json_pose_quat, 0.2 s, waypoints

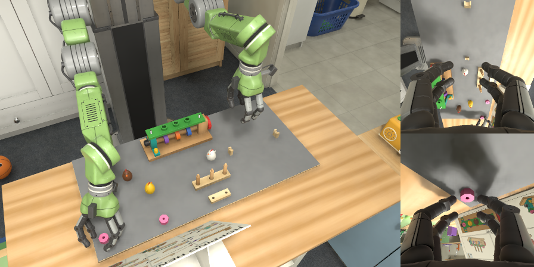R 711 -332 38, 41 -30 -86, 59 81 0, 38, tips 18 -27 146, 18 27 146, -18 27 146, -18 -27 146. L 579 171 209, 1 0 -100, 100 -1 1, 52, tips 18 34 146, 18 -34 147, -18 -34 146, -18 34 147. Base. Camera 1131 -249 869, -59 30 -75, 43 90 2
{"right": {"position": [0.711, -0.332, 0.038], "rotation": [0.248, 0.301, 0.917, -0.080], "gripper": 0.038, "thumb": [0.018, -0.027, 0.146], "index": [0.018, 0.027, 0.146], "middle": [-0.018, 0.027, 0.146], "ring": [-0.018, -0.027, 0.146]}, "left": {"position": [0.579, 0.171, 0.209], "rotation": [0.002, 0.710, 0.704, 0.001], "gripper": 0.052, "thumb": [0.018, 0.034, 0.146], "index": [0.018, -0.034, 0.147], "middle": [-0.018, -0.034, 0.146], "ring": [-0.018, 0.034, 0.147]}, "base": [0.000, 0.000, 0.000]}

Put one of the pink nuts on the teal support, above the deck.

{"right": {"position": [0.711, -0.331, 0.032], "rotation": [0.245, 0.306, 0.916, -0.081]}, "left": {"rotation": [0.002, 0.712, 0.702, 0.000], "ring": [-0.018, 0.035, 0.147]}}
